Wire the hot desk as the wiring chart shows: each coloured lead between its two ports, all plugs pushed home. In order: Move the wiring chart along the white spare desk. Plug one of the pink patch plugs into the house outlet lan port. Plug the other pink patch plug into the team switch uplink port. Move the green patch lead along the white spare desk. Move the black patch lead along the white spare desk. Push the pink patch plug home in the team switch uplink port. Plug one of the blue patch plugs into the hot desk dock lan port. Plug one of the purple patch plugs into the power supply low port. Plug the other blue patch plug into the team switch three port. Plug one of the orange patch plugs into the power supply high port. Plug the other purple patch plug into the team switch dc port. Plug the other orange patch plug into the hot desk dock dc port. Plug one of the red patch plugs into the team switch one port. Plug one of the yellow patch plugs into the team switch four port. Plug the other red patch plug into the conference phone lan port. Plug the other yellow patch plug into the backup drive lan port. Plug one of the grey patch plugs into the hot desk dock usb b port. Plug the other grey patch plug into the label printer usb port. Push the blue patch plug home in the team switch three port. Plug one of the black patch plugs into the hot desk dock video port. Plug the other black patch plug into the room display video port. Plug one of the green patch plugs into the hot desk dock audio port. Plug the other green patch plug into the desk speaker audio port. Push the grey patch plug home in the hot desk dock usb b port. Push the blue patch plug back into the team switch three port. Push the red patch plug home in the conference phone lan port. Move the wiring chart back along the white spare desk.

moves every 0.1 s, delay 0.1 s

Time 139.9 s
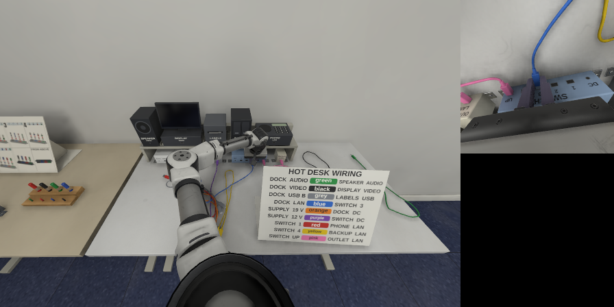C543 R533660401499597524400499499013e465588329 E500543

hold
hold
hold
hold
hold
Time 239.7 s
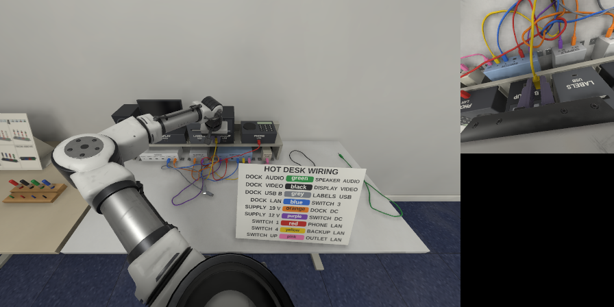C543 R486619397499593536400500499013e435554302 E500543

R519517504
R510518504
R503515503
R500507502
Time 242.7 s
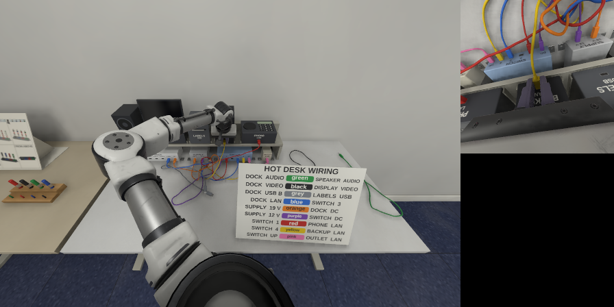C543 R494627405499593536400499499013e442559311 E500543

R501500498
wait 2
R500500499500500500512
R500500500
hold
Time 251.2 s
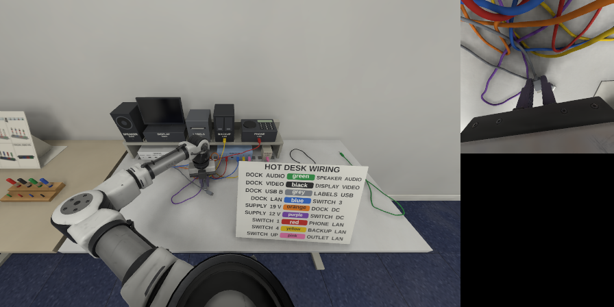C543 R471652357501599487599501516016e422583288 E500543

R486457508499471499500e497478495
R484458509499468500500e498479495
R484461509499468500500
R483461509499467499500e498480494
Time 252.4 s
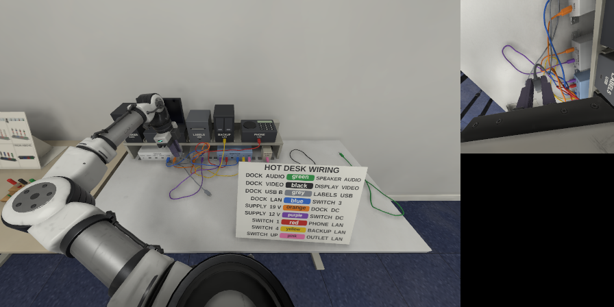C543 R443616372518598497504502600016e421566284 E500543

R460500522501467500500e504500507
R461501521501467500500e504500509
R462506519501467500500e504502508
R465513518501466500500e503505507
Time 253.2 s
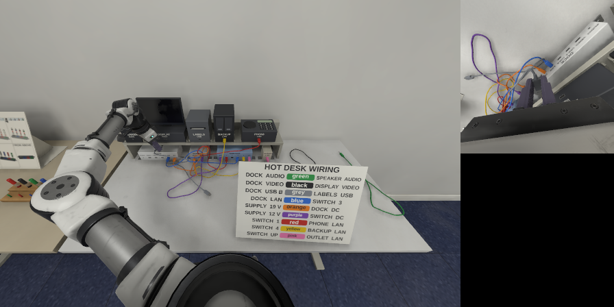C543 R414626388513598515419502558016e423570290 E500543

R483541509501469500500
R485541510502470500500
R489540511502477501500e505517509
R493535512501484501500e508515512
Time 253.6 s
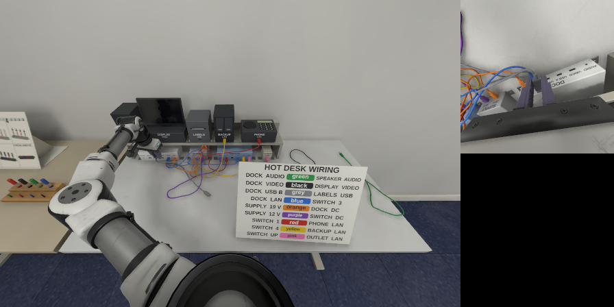C543 R407643392505598521401501515016e423579291 E500543

R496528509500491500500e508512512
R499521506500496500500
R499507504
hold
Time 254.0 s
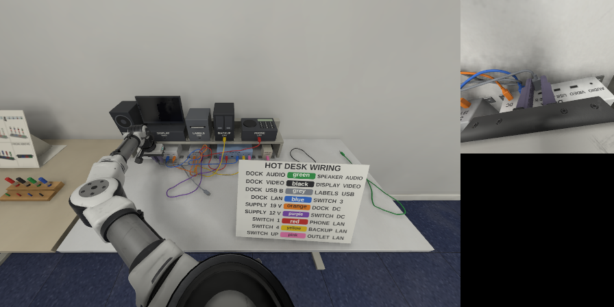C543 R406653396501598522400501499016e427582296 E500543

hold
hold
R499501501500500502500
R499500501499500504500
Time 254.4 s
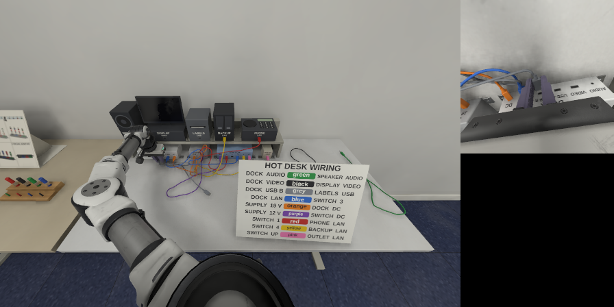C543 R405654396500598522400501499016e427582296 E500543

R499500501498500506500
R499500501498500506500
R499500501499501505500
R500500501499501505500
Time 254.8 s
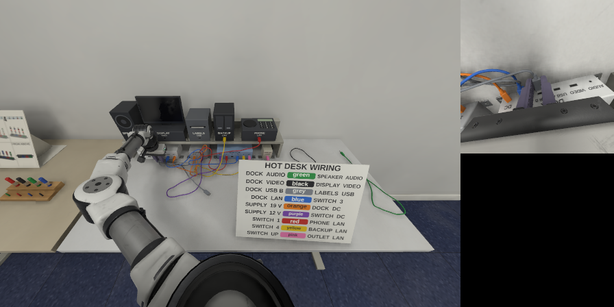C543 R405654397494598520400494499016e427581298 E500543

R500501501499500505500
R499501502499500505500
R499500502499500503500
R499500502
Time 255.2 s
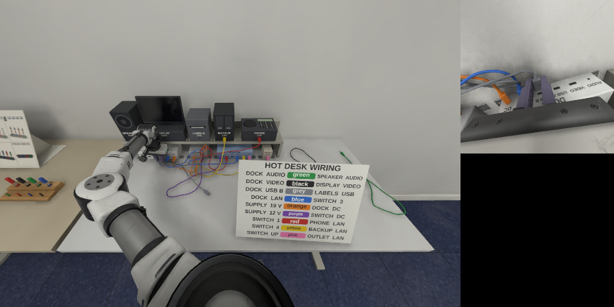C543 R405654397487597519401487499016e428580299 E500543

R499500503
R500500505
R500500505
R500500505
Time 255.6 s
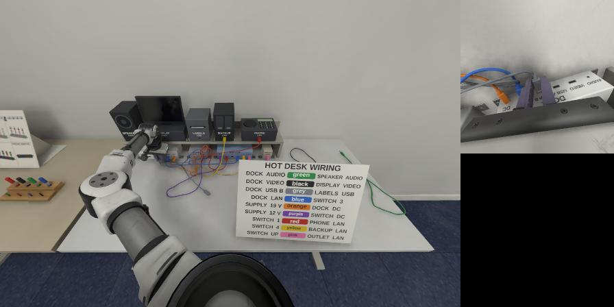C543 R405654398486597518401486499016e429580300 E500543

R500500505
hold
hold
R500500504
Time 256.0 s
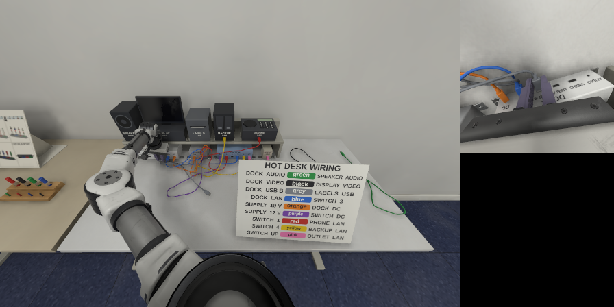C543 R405654399486598517401486499016e430580302 E500543

R500500505
R500500507
R500500509
R500500510
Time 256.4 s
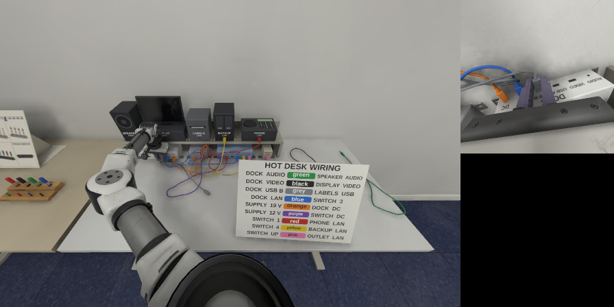C543 R405654400486598517401486499016e431581303 E500543

R500500508
R500499508
R500499507500500501500
R500499504
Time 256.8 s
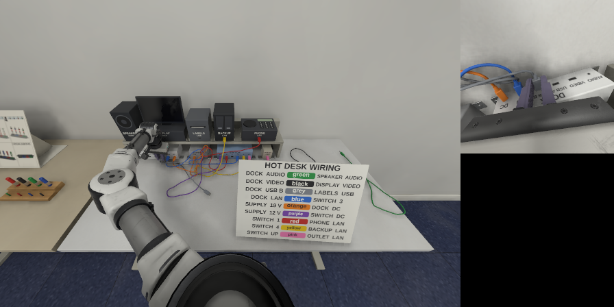C543 R405654401487597518401487499016e431581303 E500543

R500499501
R501499499
R501499498
hold
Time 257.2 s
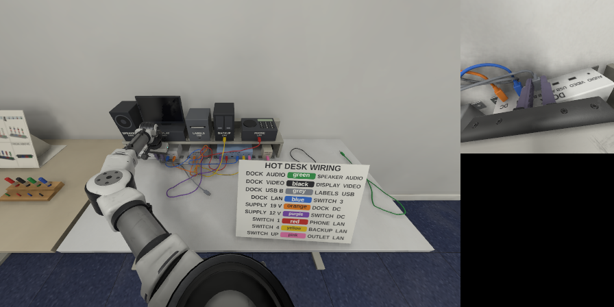C543 R405654400486597518401486499016e431581302 E500543

hold
R501500499500500500511
R501500500
hold
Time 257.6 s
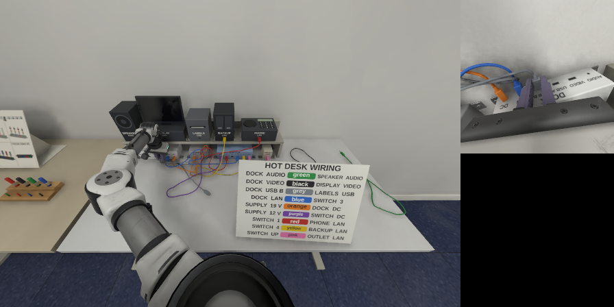C543 R405654400485597518401485499016e431581302 E500543

hold
R500500500
hold
hold
hold
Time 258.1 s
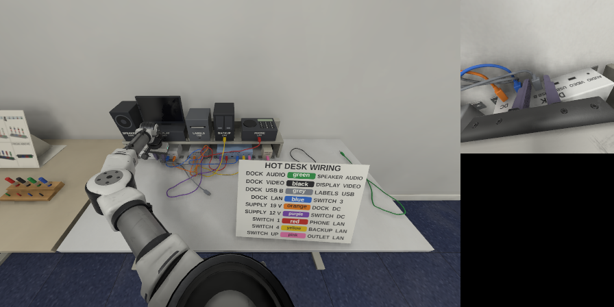C543 R405654400486597518401485499027e431581302 E500543

hold
hold
hold
R500487498e497489497
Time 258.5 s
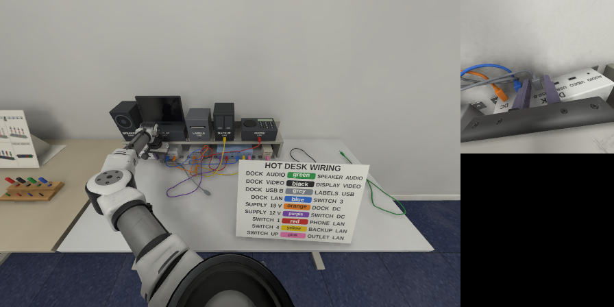C543 R405654400486597518401486499027e431581302 E500543

R501473495500501500500e494481492
R505457490501506500500e489474484
R510451487501512499500e487473478
R514448486501518498500e486473475
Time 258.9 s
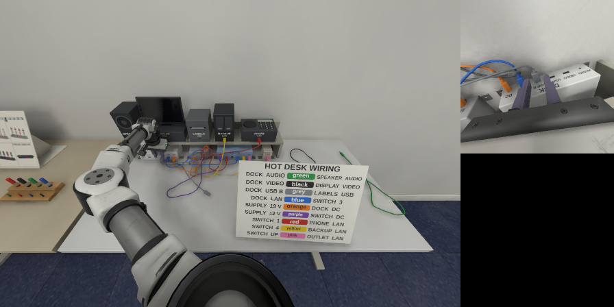C543 R406644398486597519401485502027e428574298 E500543

R518449485501522498500e487475475
R522454484502524497500e489480475
R527461482501525497500e491486476
R533470479501526497500e491490476
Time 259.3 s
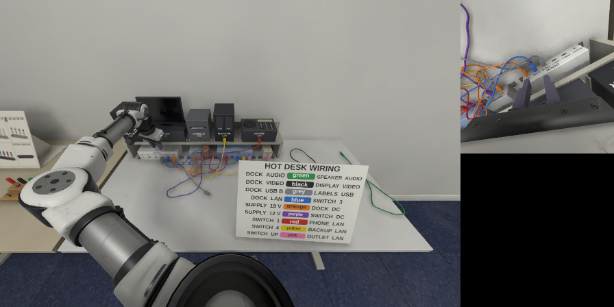C543 R413623392495597524406488531027e423564288 E500543

R540482475501527496500e490496475
R543493472500527496500e489501476
R545498471500526496500e490504478
R546500471500525496500e492506481
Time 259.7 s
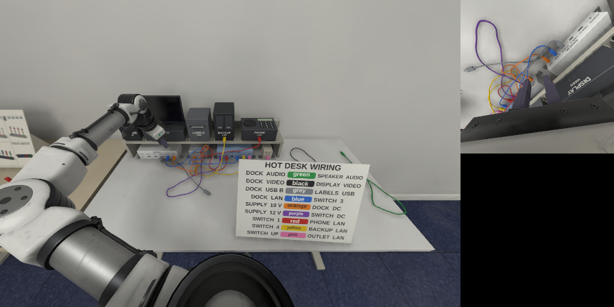C543 R431615380511596524427492567027e418562275 E500543

R546502470500525496500e494509484
R545501470499525496500e495508488
R545501470499525496500e496509492
R545502471499526496500e497509496
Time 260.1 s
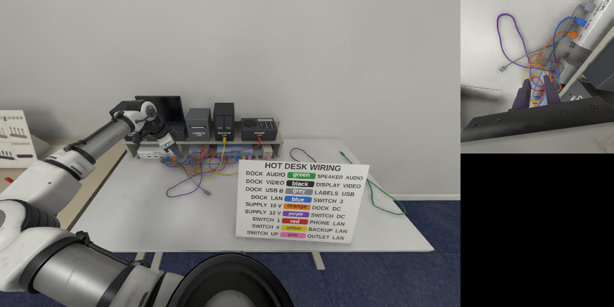C543 R447614369522596519451494587027e416564270 E500543

R543508471498526497500e498512499
R538520475498526497500e499518504
R532533479498526497500e500525508
R526541483497525497500e501528511
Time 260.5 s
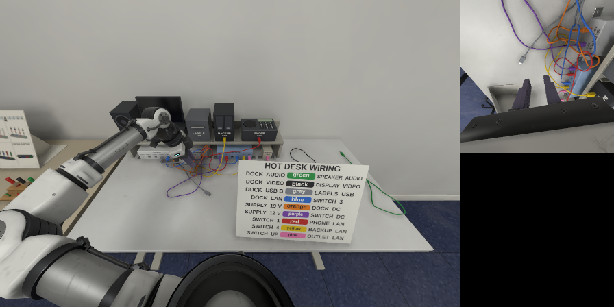C543 R465618358531595507486497599027e415569269 E500543

R522545486497524497500e502528513
R518544488498522498500
R514540490498518499500
R510531493499512499500e503516508
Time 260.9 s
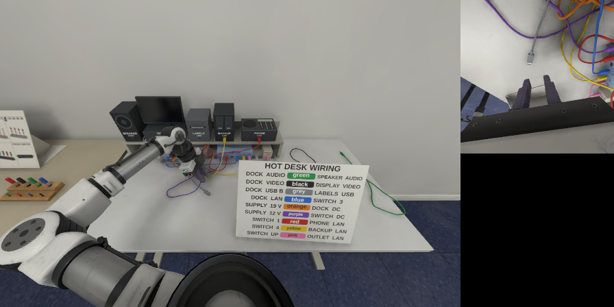C543 R475636351535593492521500598027e416581274 E500543

R506521496499508499500
R503511497
hold
hold
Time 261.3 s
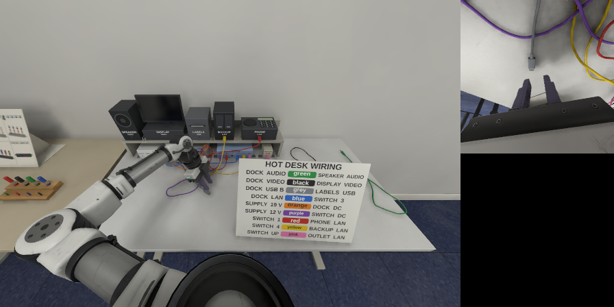C543 R478644349535592485534502594027e417584276 E500543

hold
hold
R497502501500506500500
R494505501500513500500
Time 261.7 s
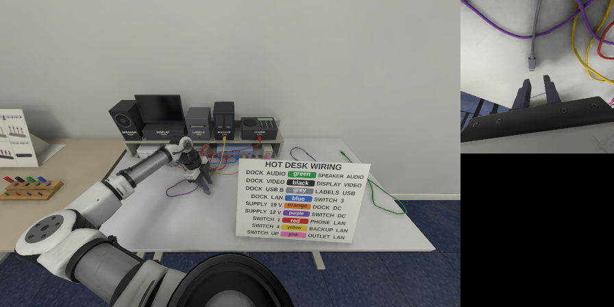C543 R478644349535593485535502594027e417584276 E500543

R492509501500517500500
R492511500500518500500
R494516500500513500500e503505507
R496521500500507500500e502506504
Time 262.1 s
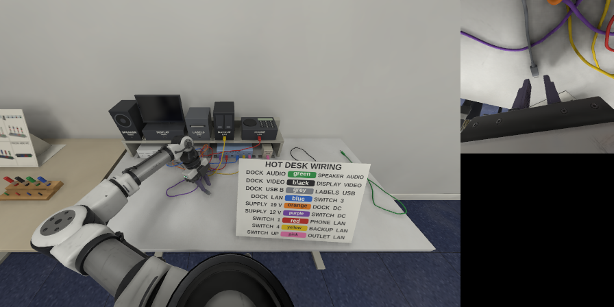C543 R474649349531592477557501582027e419586281 E500543

R499519500
R500513500
R500507500
hold
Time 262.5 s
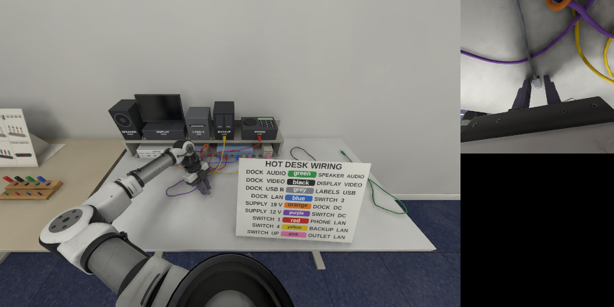C543 R474654349530592476559501581027e419588281 E500543

R500502500500500500473
hold
hold
hold
hold
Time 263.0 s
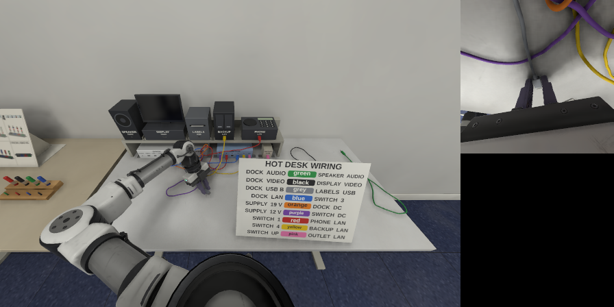C543 R474654349530592476559501581015e419589281 E500543

hold
hold
hold
R500490501500497500500
R500477502500493500500
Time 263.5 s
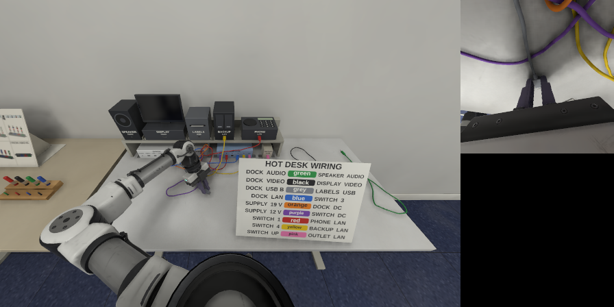C543 R474653349531592477558501582015e419588281 E500543

R498464506500484500500e495482492
R497460510500476500500e495478490
R497459513500469500500e495479488
R497461515500466500500e495479487
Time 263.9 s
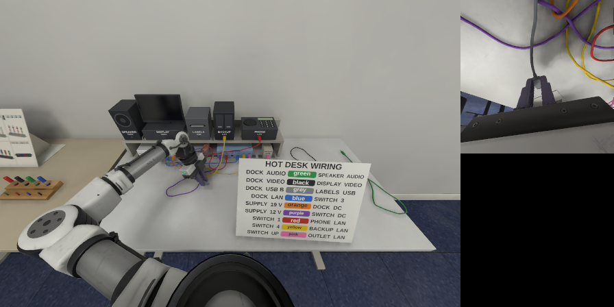C543 R473641352535593486535501594015e417584278 E500543

R496464516500465500500e496480488
R496464517500465500500e497477489
R496464517500465500500
R495466518500465500500e501473492
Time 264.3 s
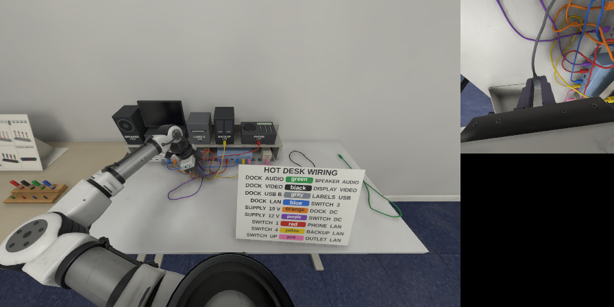C543 R471632359537593504484502599015e416582273 E500543

R495471522500464500500e504472496
R493477527500464500500e507473502
R492485533501464500500e510477509
R491493537501465500500e511479516
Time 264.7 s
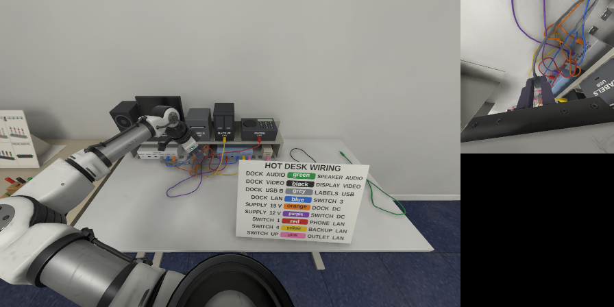C543 R469614369529593522437501578015e417563272 E500543

R490498539500465500500e512480521
R490501539500465500500e515482524
R490503539501465500500e518485527
R491505538501467500500e519488529
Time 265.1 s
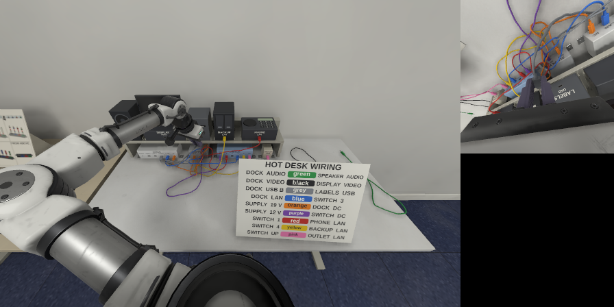C543 R465613386514593533407501536015e422554281 E500543

R493511533500473500500
R494519527500481501500
R496521518500489501500
R498517511500495500500
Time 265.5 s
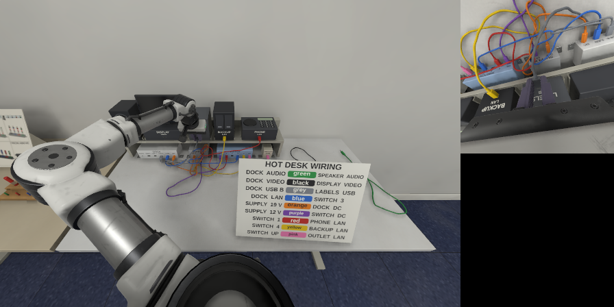C543 R462618399501593536400500502015e429552292 E500543

R499509505500498500500
hold
hold
hold
R500501502
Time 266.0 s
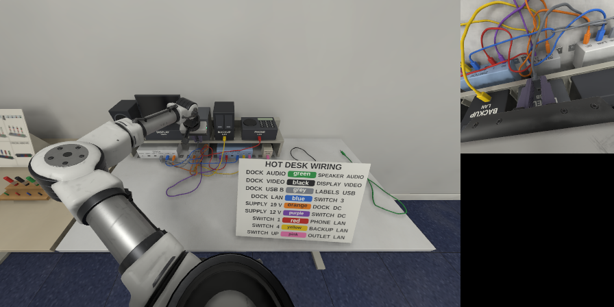C543 R461621401499593536400500499015e430554295 E500543

R500501505
R500500506
R500500506
R500500506
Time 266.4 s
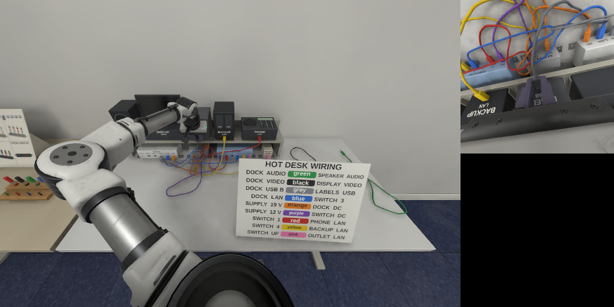C543 R461621402500593536400500499015e431555297 E500543

R500500506
hold
hold
R500500505e502497501
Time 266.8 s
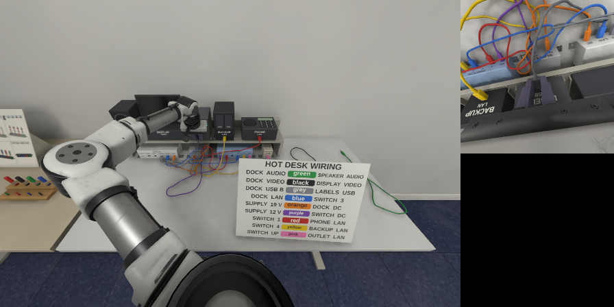C543 R461621404500594535400500499015e432556298 E500543

R500500506
R500500508
R500500510
R500500510
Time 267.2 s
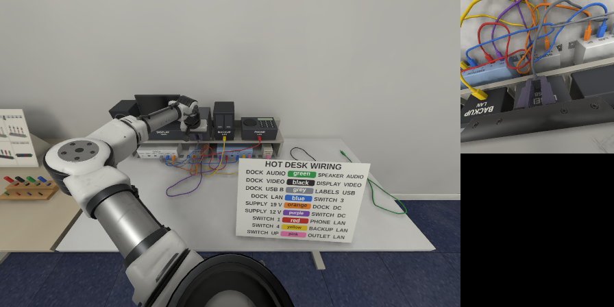C543 R461621405500594535400500499015e432555299 E500543

R500500508
hold
hold
R500500505
R500500502
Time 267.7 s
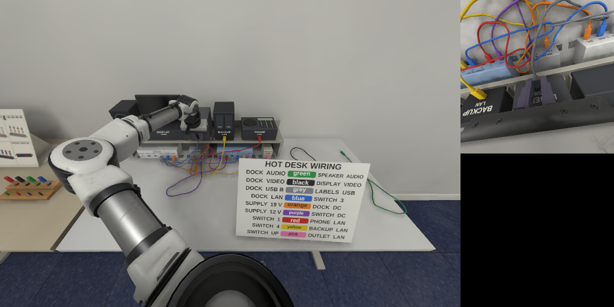C543 R461621405500594534400500499015e433555300 E500543

R501500500
R501500499
R501500498
hold
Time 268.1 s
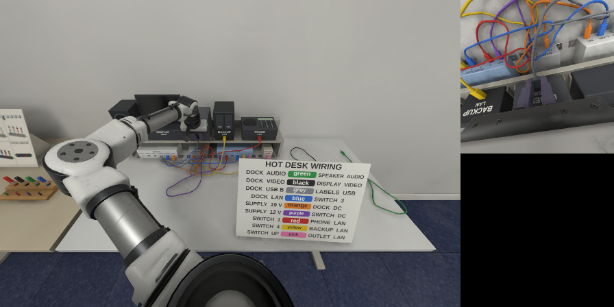C543 R461621404499593536400500499015e432555298 E500543

R501500498500500500500
hold
hold
R501500499500500500512
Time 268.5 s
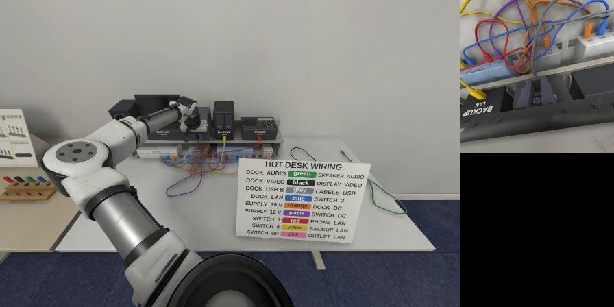C543 R461621404499593537400499499015e432555298 E500543

R501500500
hold
hold
hold
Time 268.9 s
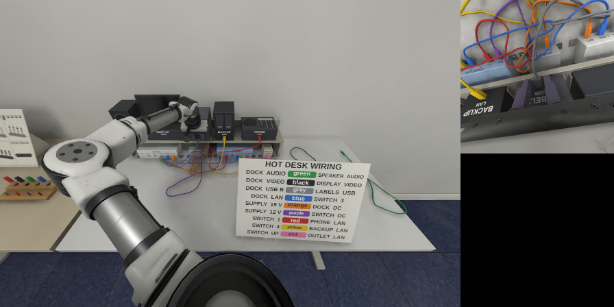C543 R461621405499593537400499499027e432555298 E500543

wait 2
R502489496499500500500
R506479491
R516475484497500500500
R526479481496500500497e502492499
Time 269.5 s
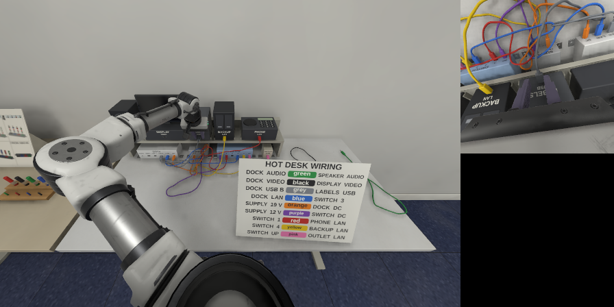C543 R464614401499594535400499499027e432551297 E500543

R537488487495500500500
R543496495496500499500
R546500500497500500500
R546500500497500500500
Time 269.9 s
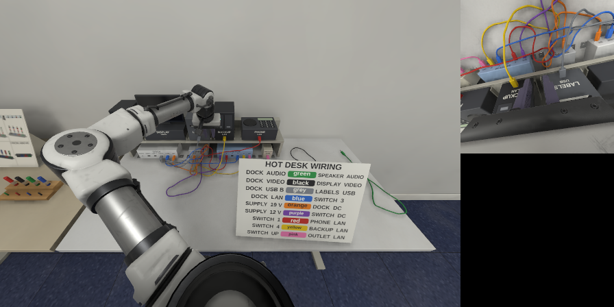C543 R479611398499595530400500499024e435550300 E500543

R546500500497500500500e519506523
R546501501497500500500e520508524
R546504502497500500500e523506524
R543509502497500499500e525504522
